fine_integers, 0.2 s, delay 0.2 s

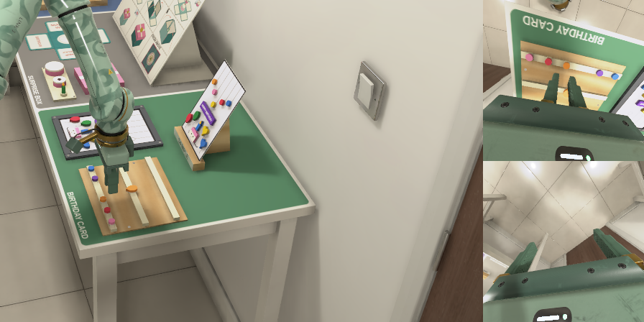R 537 -355 1045, 0 0 -100, 0 100 0, 110. L 322 409 879, 0 0 -100, -50 87 0, 19. Base. Camera 675 -858 1941, -5 80 -60, 99 14 10
53747,-35535,104533,-14,-31413,13,11000,32158,40909,87852,8090,-30321,-54,1875,0,0,0

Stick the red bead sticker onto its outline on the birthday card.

53755,-35529,104522,-11,-31415,-3,11000,33111,37372,87419,8102,-30339,76,1875,1,-1,1
